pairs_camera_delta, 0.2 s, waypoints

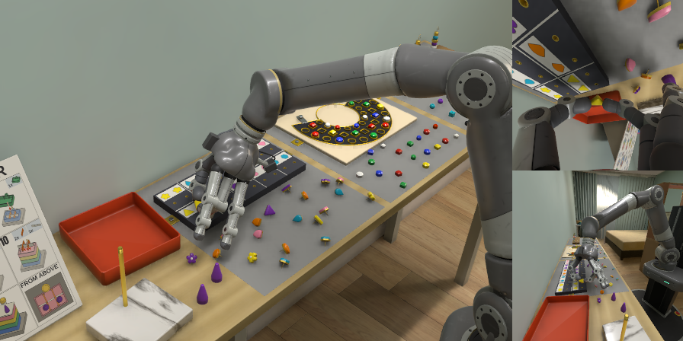R -115 70 1385, -54 78 32, 29 53 -80, 17, tips 0 -23 158, 30 113 166, 0 18 160, -30 113 166. Base. Camera 939, 5 -80 -59

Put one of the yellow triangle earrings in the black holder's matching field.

position x=-4 y=+10 z=+6 rotation rx=-0.4 ry=-1.0 rz=+0.5 grip=-15 thumb thumb_x=+0 thumb_y=+2 thumb_z=-1 index index_x=+0 index_y=+0 index_z=+0 middle middle_x=+0 middle_y=-3 middle_z=-1 ring ring_x=+0 ring_y=+0 ring_z=+0 | base forward=+0 left=+0 turn_left=+0.0
